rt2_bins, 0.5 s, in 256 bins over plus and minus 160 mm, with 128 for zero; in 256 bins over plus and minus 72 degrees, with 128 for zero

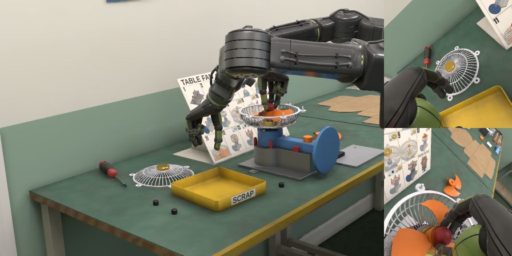R 510 4 193, -1 0 -100, 13 -99 0, 24, tips 16 28 124, 24 68 125, 6 65 125, -10 43 56, -22 42 51. L 529 274 135, 0 -1 -100, -100 -1 0, 54, tips 15 -12 124, 24 -81 125, 6 -81 125, -10 -41 66, -21 -39 59. Base. Camera -454 1348 557, 67 -70 -25, -73 -68 -5

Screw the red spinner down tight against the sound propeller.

0 127 127 129 128 128 185 154 128 120 128 128 133 128 128 136 128 128 127 133 128 128 130 128 128 128 128 128 128 111 128 128 128 128 128 128 128 128 128 128 128 128 128 128 128 128 128 128
